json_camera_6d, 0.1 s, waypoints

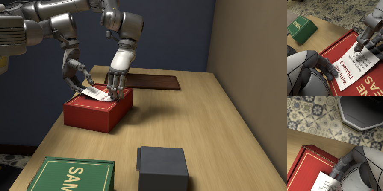R -200 -36 1103, 73 66 -18, -55 72 42, 23, tips 15 32 134, 25 70 135, 7 72 134, -11 70 131. L -90 -21 1111, 0 84 54, 29 -51 81, 61, tips 12 -13 134, 25 -91 135, 7 -90 135, -11 -89 131. Base. Camera 473, 6 -94 -35
{"right": {"position": [-0.200, -0.036, 1.103], "rotation": [-0.410, 0.205, -0.889, -0.548, 0.724, 0.419], "gripper": 0.023, "thumb": [0.015, 0.032, 0.134], "index": [0.025, 0.070, 0.135], "middle": [0.007, 0.072, 0.134], "ring": [-0.011, 0.070, 0.131]}, "left": {"position": [-0.090, -0.021, 1.111], "rotation": [-0.956, -0.157, 0.248, 0.293, -0.514, 0.806], "gripper": 0.061, "thumb": [0.012, -0.013, 0.134], "index": [0.025, -0.091, 0.135], "middle": [0.007, -0.090, 0.135], "ring": [-0.011, -0.089, 0.131]}, "base": [0.000, 0.000, 0.000]}

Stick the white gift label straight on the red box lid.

{"right": {"position": [-0.201, -0.035, 1.104], "rotation": [-0.409, 0.205, -0.889, -0.548, 0.724, 0.419], "gripper": 0.027, "thumb": [0.016, 0.031, 0.134], "index": [0.025, 0.070, 0.135], "middle": [0.006, 0.081, 0.138], "ring": [-0.011, 0.071, 0.131]}, "left": {"position": [-0.088, -0.014, 1.116], "rotation": [-0.962, -0.148, 0.229, 0.272, -0.539, 0.797], "gripper": 0.063, "thumb": [0.012, -0.013, 0.134], "index": [0.023, -0.092, 0.136], "middle": [0.007, -0.090, 0.136], "ring": [-0.011, -0.089, 0.131]}, "base": [0.000, 0.000, -0.001]}
